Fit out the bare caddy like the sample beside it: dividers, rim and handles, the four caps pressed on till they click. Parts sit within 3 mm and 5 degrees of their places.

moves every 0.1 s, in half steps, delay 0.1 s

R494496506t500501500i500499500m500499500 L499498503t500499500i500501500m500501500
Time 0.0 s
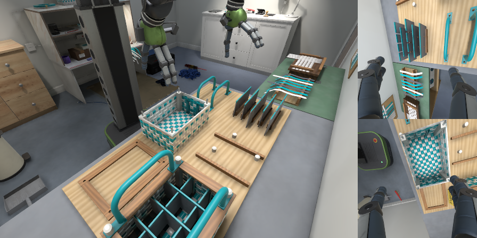C539 R480555378500600500565500424126t500425646i512574647m488574647e432468421 L560555426531588464443548567126t500575645i512426647m488426647e497495501

R485504494496492499500t500509500i500491500m500491500 L492498501500510500500t500491500i500509500m500509500
R473514476490478497500t500512500i500488500m500488500 L484500497503526501500t500488500i500512500m500512500
R455526456485462493500t500511500i500489500m500489500 L473502494505544502500t500489500i500511500m500511500
R438528441482448485500t500510499i500490499m500490499 L465502491508558504500t500489500i500511500m500511500
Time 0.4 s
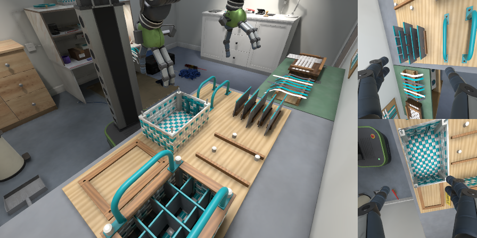C539 R477557374502600496573496431109t500436646i512562647m488562647e430473422 L558555426526588461452547575110t500564646i512437647m488437647e496495501

R422526433483438481500t500511500i500489500m500489500 L460502488508568504500t500489500i500511500m500511500
R405518431485430475500t500511500i500489500m500489500 L458502487510576503500t500489500i500511500m500511500
R390510432487424475500t500512500i500488500m500488500 L453504486511580501500t500489500i500511500m500511500
R377502443490420478500t500511500i500489500m500489500 L451504485511584501500t500489500i500511500m500511500
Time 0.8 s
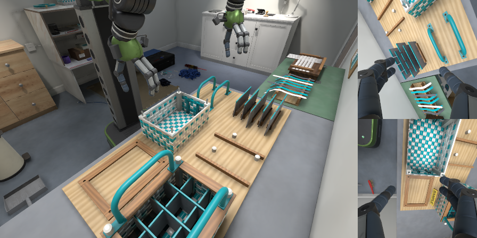C539 R463562361519598491592479466085t500448646i512550647m488550647e413492427 L551556423506591459489541590085t500552646i512449647m488449647e496493498

R371494455492420482500t500511500i500489500m500489500 L450504483510584499500t500489500i500511500m500511500
R367490469492424490500t500511500i500488500m500488500 L452504483510586499500t500489500i500511500m500511500
R366488478492426494500t500512500i500488500m500488500 L452504483511586496500t500489500i500512500m500512500
R367488488492430501500t500512500i500488500m500488500 L452506485511586494500t500488500i500512500m500512500
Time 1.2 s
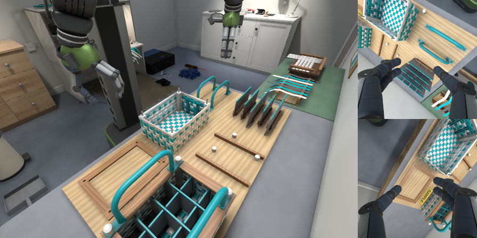C539 R440560354530595499595470513058t500462646i512537647m488537647e397503433 L542557419487594467537535586060t500539646i512462647m488462647e494491494

R367488495491432505500t500512500i500488500m500488500 L451506485510584492500t500488500i500512500m500512500
R368488503491436511500t500513500i500488500m500488500 L451504485508584493500t500488500i500513500m500513500
R368488509490440514500t500513500i500487500m500487500 L451504485508584491500t500487500i500513500m500513500
R369488513489444517500t500513500i500487500m500487500 L448504484506586492500t500487500i500513500m500513500
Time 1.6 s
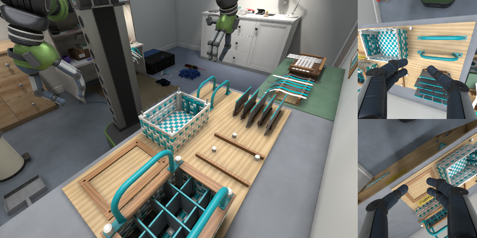C539 R416559353525597505583476550030t500476646i512523647m488523647e386510440 L533558417478596483576528558031t500525646i512476647m488476647e489491491

R370488517489446518500t500506498i500495499m500495499 L448506484503586490500t500494498i500504499m500504499
R370488521490448520500t500502500i500498500m500498500 L449506486502586489500t500498499i500502499m500502499
R371488525490452520500t500505499i500496499m500496499 L449506486501584489500t500495499i500504499m500504499
R372488527490454520500t500513496i500489497m500489497 L450504483500584487500t500486495i500512496m500512496
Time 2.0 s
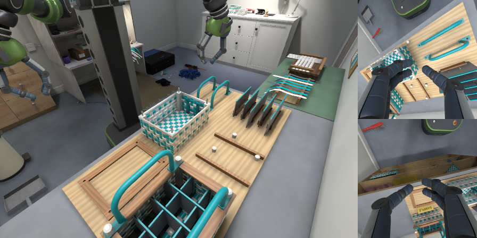C539 R396557355514599505567487573018t500483645i512517647m488517647e380514447 L525559414478597496596523518019t500518645i512482646m488482646e484493491

R373488531491456518500t500501500i500499500m500499500 L451504485498584488500t500477489i500519493m500519493
R374488533491458516500t500498501i500500501m500500501 L449506486496586489500t500501501i500501501m500501501
R383488534492462513500 L449506486497586491500
R403490531494470508500 L451506487495584491500i500492504m500492504
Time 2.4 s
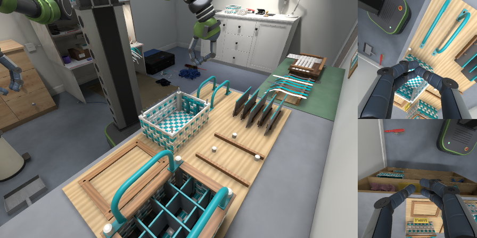C539 R373555360503600502546497589010t500486645i512514646m488514646e373517458 L516561411485599505593516467000t500506641i512492644m488492644e478498494

R430492524498478505500 L454504488493576492500
R460496514 L463504491494564494500
L473504494494546496500
L486502496497526497500
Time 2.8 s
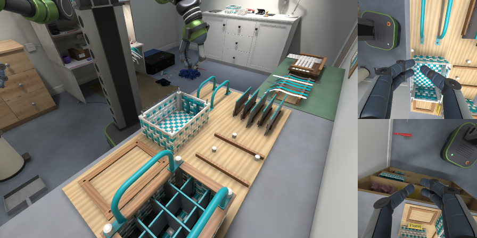C539 R361554363500600500535500594012t500485645i512514647m488514647e371518464 L508562408494600507568510427011t500515645i512487646m488487646e473503499

hold
L499498503498502501500
hold
hold
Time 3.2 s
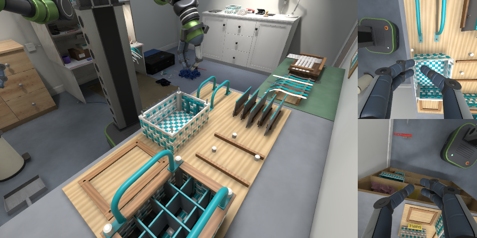C539 R361554363500600500535500594012t500485645i512514647m488514647e371518464 L508562408494600507564509424011t500515645i512487646m488487646e472503500

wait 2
R502496506 L501498504
L502496506
R500496506
L500498506
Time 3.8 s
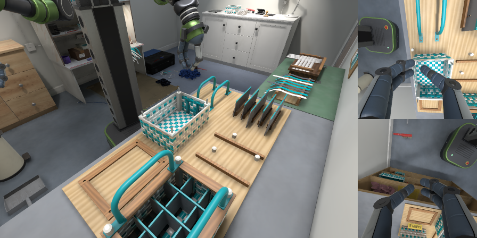C539 R361554364500600500535500594012t500485645i512514647m488514647e371518464 L508562408494600506565509424011t500515645i512487646m488487646e472504500

hold
hold
hold
B503500501
B510501504
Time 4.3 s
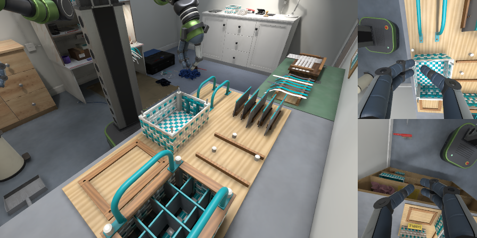C539 R361554364500600500535500594012t500485645i512514647m488514647e371518464 L508562408494600506565509424011t500515645i512487646m488487646e472504500

B519502508
B529503512
B537504515
B543505517
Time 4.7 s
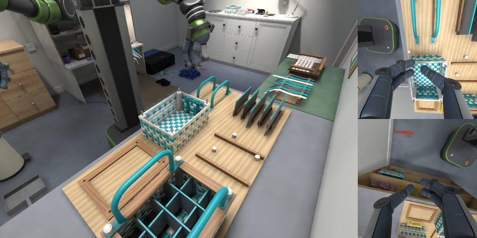C539 R369554359500600500533500594012t500485645i512514647m488514647e377518459 L514561406494600506566508425011t500515645i512486646m488486646e478503497

B548506519
B552506521
B554506522
B553506522
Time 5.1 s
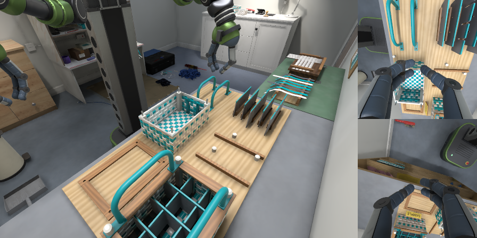C539 R397554341500600500527500596012t500485645i512514647m488514647e401518440 L540562397494600506571509430011t500515645i512486646m488486646e499504485

B552506521
B549506520
B544505518
B538504515
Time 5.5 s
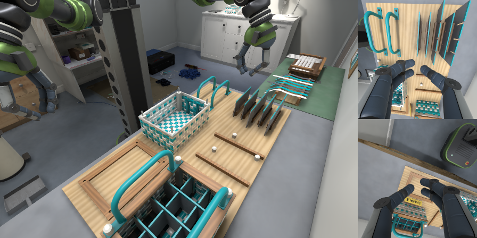C539 R422554328500600500522500598012t500485645i512514647m488514647e418518429 L561562392493600506574509434011t500515645i512486646m488486646e513504479

B530503512
B522503509
B513502506
hold
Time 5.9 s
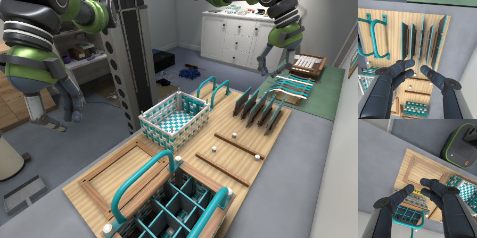C539 R439554319500600500518500598012t500485645i512514647m488514647e431518421 L576562389493600505577509437011t500515645i512486646m488486646e524504474

hold
hold
hold
hold
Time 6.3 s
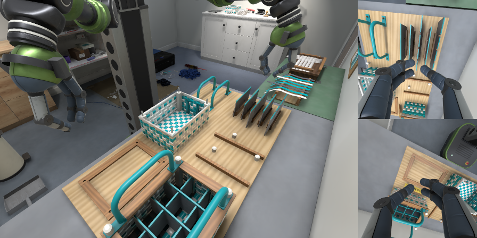C539 R440554320500600500518500598012t500485645i512514647m488514647e432518420 L577561390493600505577508437011t500515645i512486646m488486646e526504474

hold
hold
hold
hold
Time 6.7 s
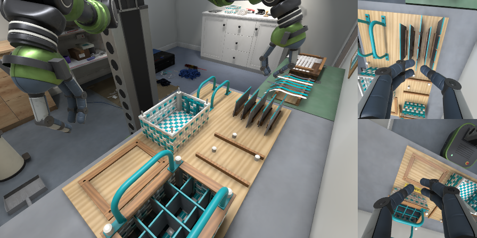C539 R441554319500600500517500598012t500485645i512514647m488514647e433518420 L578562389493600505577509437011t500515645i512486646m488486646e526504473

hold
hold
hold
R501500502 L501502502
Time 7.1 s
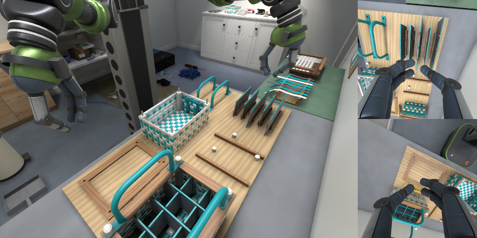C539 R441554319500600500518500598012t500485645i512514647m488514647e433518420 L577562389493600505577509437011t500515645i512486646m488486646e526504474

R501510502e501512497 L501512502e501512497
R499528504e501530497 L499528504e501528497
R499546504e500546500 L499546504e501544497
R499560504e500552500 L499558504e501550497
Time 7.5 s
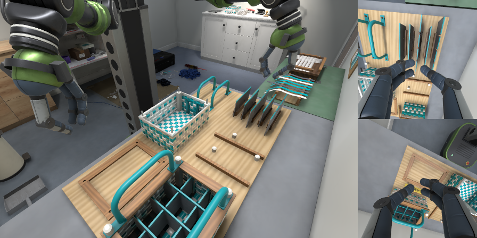C539 R441556319500600500518500598012t500485645i512514647m488514647e433520420 L577564389493600505577509437011t500515645i512486646m488486646e526506473

R501558502e500552500 L501558502e501550497
R501556502e500552500 L501556502e501550497
R501548502e501552497 L501550502e501550497
R499548503e501552497 L499548503e501550497
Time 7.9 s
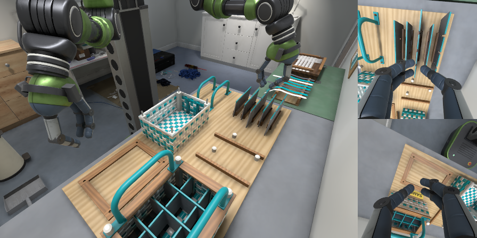C539 R441568319500600500518500598012t500485645i512514647m488514647e433532420 L577576389493600505577509437011t500515645i512486646m488486646e526517473

R499538503e501550496 L499540503e501550497
R499524503e501538496 L499524503e501538497
hold
hold
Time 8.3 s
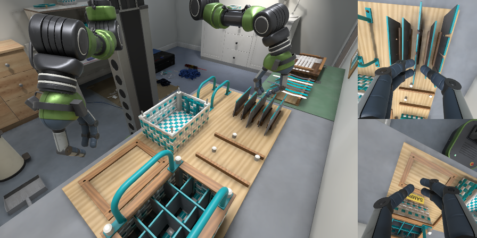C539 R441574319500600500518500598012t500485645i512514647m488514647e433538420 L577582389493600505577509437011t500515645i512486646m488486646e526524473

L499500504
hold
hold
L495516504
L489530504
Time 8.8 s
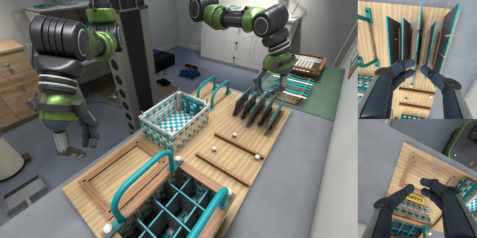C539 R441575319500600500518500598012t500485645i512514647m488514647e433539420 L577582389493600505577509437011t500515645i512486646m488486646e526524474

L485542505500502500500
L487544505
L491540505
L495532504
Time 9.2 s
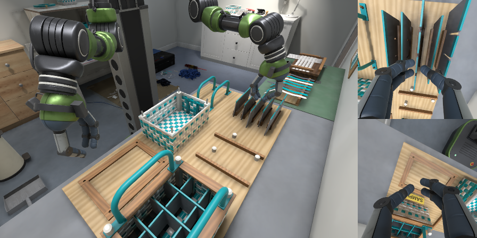C539 R441575319500600500518500598012t500485645i512514647m488514647e433539420 L575589389493600505577509436011t500515645i512486646m488486646e525525474

L499518503
L499508503
hold
hold
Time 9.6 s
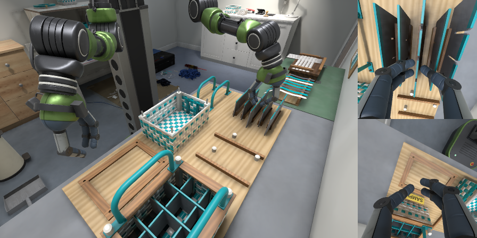C539 R441575319500600500518500598012t500485645i512514647m488514647e433539420 L575593390493600505577509436011t500515645i512486646m488486646e525525474

hold
Lt500497500i500504500m500504500
Lt500496500i500505500m500505500
Lt500496500
Lt500496500i500505500m500505500
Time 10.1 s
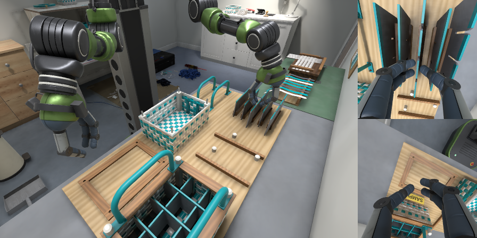C539 R441575319500600500518500598012t500485645i512514647m488514647e433539420 L575593390493600505577509436005t500512645i512490647m488490647e525525474

Lt500496500i500505500m500505500
Lt500496500i500505500m500505500
Lt500497499i500502499m500502499
Lt500491495i500506496m500506496
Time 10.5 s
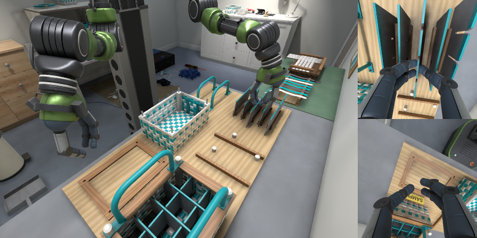C539 R441575319500600500518500598012t500485645i512514647m488514647e433539420 L575593390493600505577509436000t500510646i512493647m488493647e525525474

Lt500486492i500510494m500510494
Lt500485492i500511494m500511494
L501494502i500512495m500512495
L501478502t500487494
